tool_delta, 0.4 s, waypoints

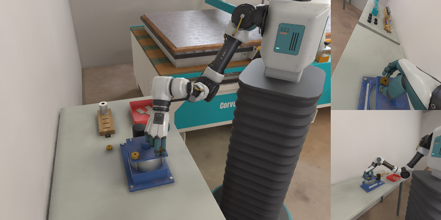R -16 613 717, -1 100 0, -18 0 -98, 30, tips 15 24 124, 24 69 125, 6 69 125, -10 39 65, -21 39 59. Base. Camera 754, 0 53 85, 100 1 0

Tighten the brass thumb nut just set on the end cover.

R499501500499501405490t500505500i500496500m500495500r500501501l500500500 B500500500
